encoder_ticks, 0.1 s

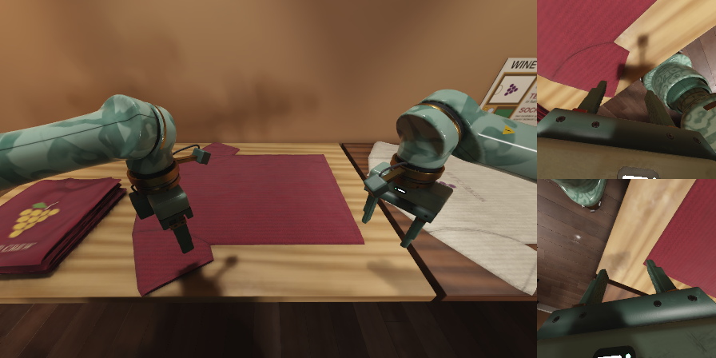R joints 108 51 -82 112 -126 124 -111, 482 -232 149, -1 0 -100, 77 63 -1, 67. L joints 109 44 -84 114 138 -120 62, 470 173 148, 0 -1 -100, -78 -63 0, 67. Torso joints 212. Base. Head 0 36. Camera 211 0 461, 81 0 -58, 0 -100 0
3277,2632,1116,3327,611,3460,789,67,3293,2544,1096,3351,3623,684,2748,67,212,0,0,2048,2049,2452

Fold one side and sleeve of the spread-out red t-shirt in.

3233,2612,1115,3276,581,3426,868,62,3233,2585,1120,3372,3584,673,2626,62,212,0,0,2048,2049,2453
